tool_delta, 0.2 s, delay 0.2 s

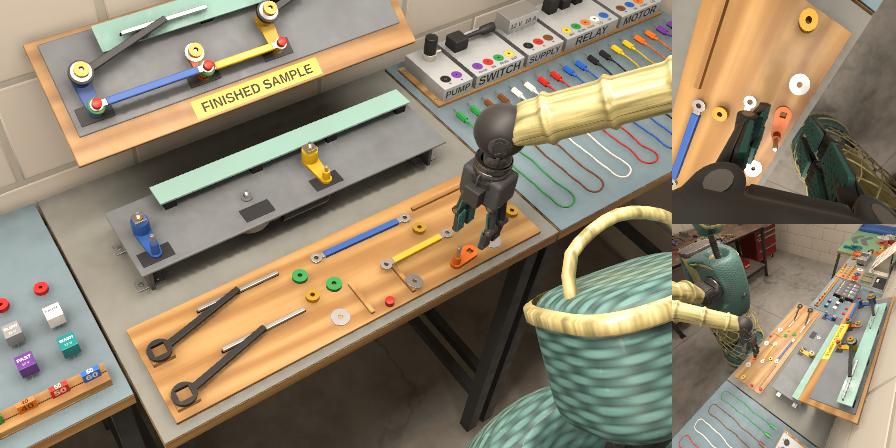R 285 1036 918, 0 100 0, 70 0 -71, 46. Camera 1120, 2 75 66, 100 -3 0

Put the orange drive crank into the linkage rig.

R500499514500500500500
